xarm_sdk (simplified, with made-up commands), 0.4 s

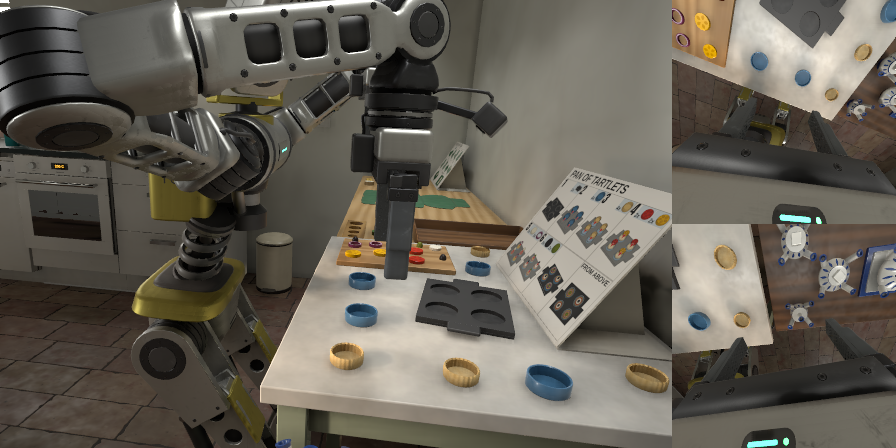R 276 -408 231, 0 0 -100, 0 -100 0, 110. L 277 -50 316, 0 0 -100, 6 -100 0, 73. Base. Camera 219 -833 362, 0 97 -25, 100 1 5
right.set_servo_cartesian([276.4, -407.5, 231.0, 180.0, 0.0, 0.0])
right.set_gripper_position(850)
left.set_servo_cartesian([277.4, -49.7, 316.5, -180.0, 0.0, 3.7])
left.set_gripper_position(564)
base.move(0.0, 0.0, 0.0)

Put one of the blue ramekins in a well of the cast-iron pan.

right.set_servo_cartesian([276.4, -407.8, 230.8, 180.0, 0.0, 0.0])
left.set_servo_cartesian([277.0, -90.8, 244.3, -179.8, 0.0, 16.7])
base.move(0.1, -0.1, 0.0)
